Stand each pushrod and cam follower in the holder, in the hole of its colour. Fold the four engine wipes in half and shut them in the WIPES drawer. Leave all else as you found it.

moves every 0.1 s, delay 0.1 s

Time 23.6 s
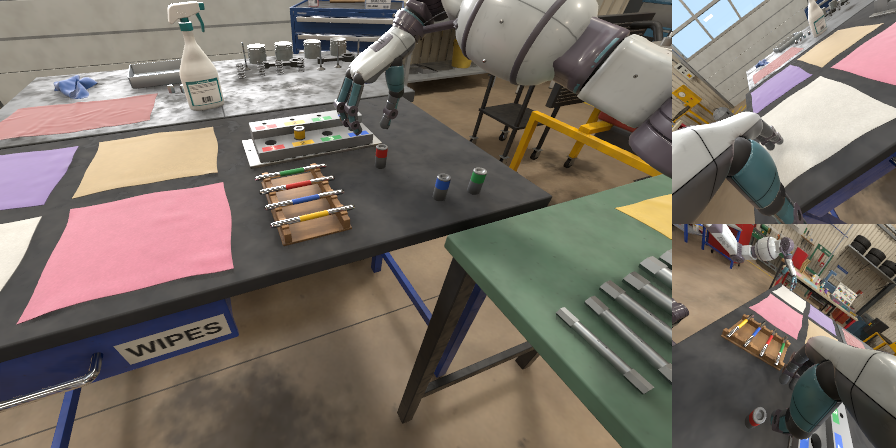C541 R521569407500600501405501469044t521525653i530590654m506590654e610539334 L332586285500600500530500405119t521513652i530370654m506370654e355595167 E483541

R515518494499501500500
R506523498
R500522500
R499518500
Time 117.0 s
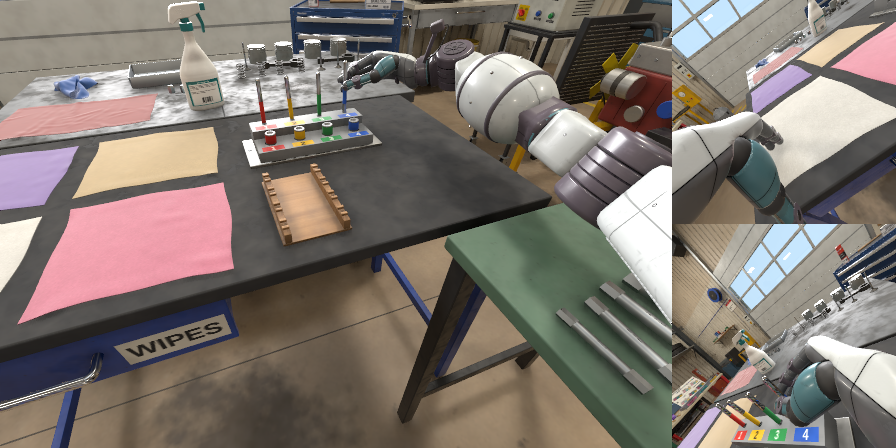C541 R508564453411532467465498594004t522545652i530569654m506570654e597560337 L332586285500600500530500405119t521513652i530370654m506370654e356595168 E483541

R500505499
R500504500t503519494
R500505500
R500506500
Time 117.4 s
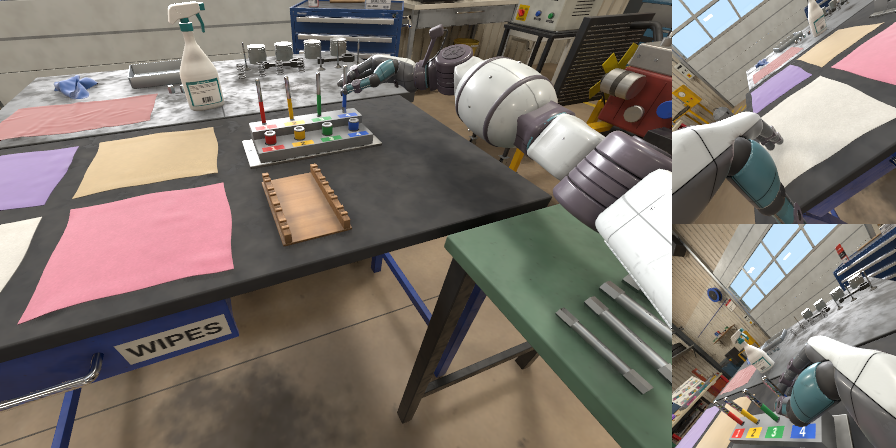C541 R508566452411532467465498594004t522545653i530569654m506570654e597561337 L332586285500600500530500405119t521513652i530370654m506370654e356595168 E483541

R500506500
R500505500
R500504500
hold
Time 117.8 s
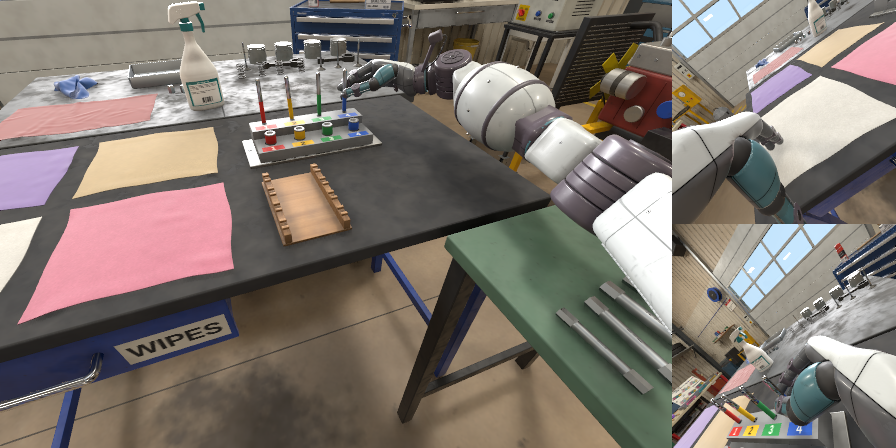C541 R507568452411532467465498594004t523545653i530569654m506570654e597562337 L332586285500600500530500405119t521513652i530370654m506370654e356595168 E483541

hold
R500500500
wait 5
Rt501510497i500493498m500497499
Rt499500500i500499500m500499500
Rt500499500i500501500m500501500
hold
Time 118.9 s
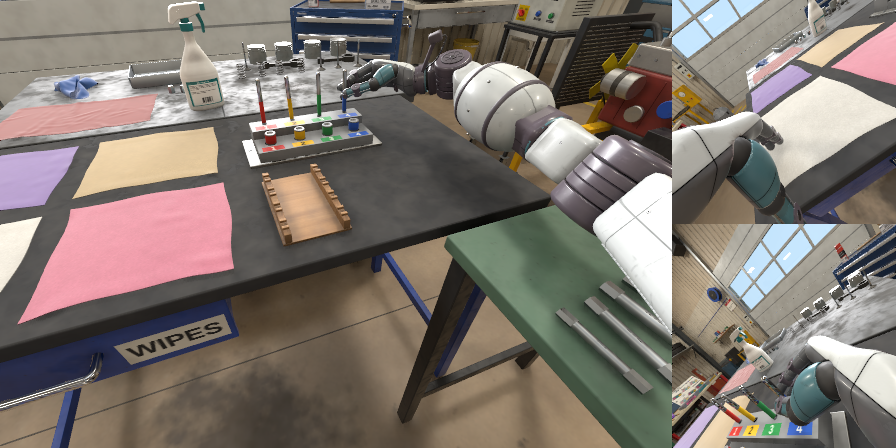C541 R508568452411532467465498594006t522544653i530570655m506570655e597562337 L332586285500600500530500405119t521513652i530370654m506370654e356595168 E483541

Rt500500499i500501500m500501500
Rt500499500i500501500m500502500
Rt500495500i500505500m500506500
Rt500490500i500510499m500511499
Ri500510500m500510500
